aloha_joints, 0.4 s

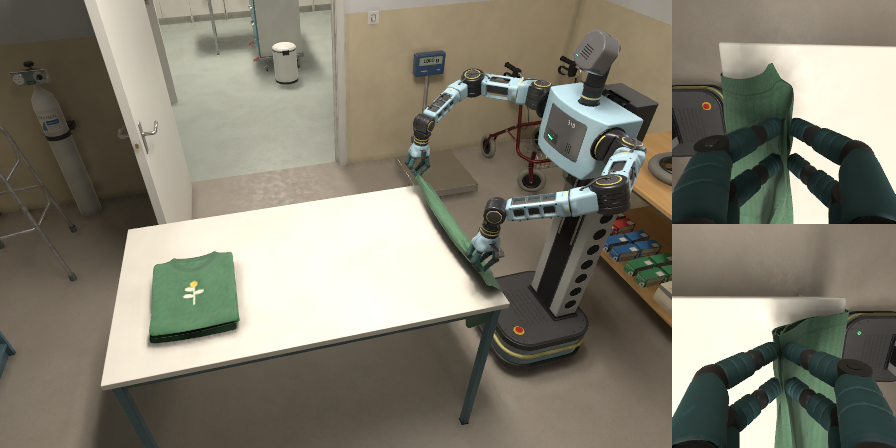R joints 89 56 -105 88 88 -71 -147, 525 -313 110, 6 1 -100, -100 1 -6, 1, tips 18 -11 129, 19 7 128, -19 8 129, -19 -9 129. L joints 99 48 -120 87 -85 65 37, 534 278 109, 6 0 -100, 100 -1 6, 2, tips 18 10 129, 19 -8 128, -19 -8 129, -19 9 129. Torso joints 736. Base. Camera 1246 1279 1215, -17 -76 -63, -97 24 -2
[1.728, 0.832, -2.087, 1.519, -1.481, 1.129, 0.640, 0.02, 0.018, 0.010, 0.129, 0.019, -0.008, 0.128, -0.019, -0.008, 0.129, -0.019, 0.009, 0.129, 1.554, 0.976, -1.832, 1.539, 1.539, -1.235, -2.558, 0.01, 0.018, -0.011, 0.129, 0.019, 0.007, 0.128, -0.019, 0.008, 0.129, -0.019, -0.009, 0.129, 0.736, 0.000, 0.000, 0.000]

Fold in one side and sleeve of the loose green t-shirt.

[1.638, 0.721, -2.063, 1.318, -1.430, 1.116, 0.549, 0.00, 0.018, -0.010, 0.119, 0.019, 0.020, 0.110, -0.019, 0.020, 0.110, -0.019, -0.021, 0.110, 1.493, 0.858, -1.822, 1.342, 1.573, -1.215, -2.639, 0.00, 0.018, 0.009, 0.118, 0.019, -0.020, 0.110, -0.019, -0.021, 0.109, -0.019, 0.021, 0.109, 0.736, 0.000, 0.000, 0.000]
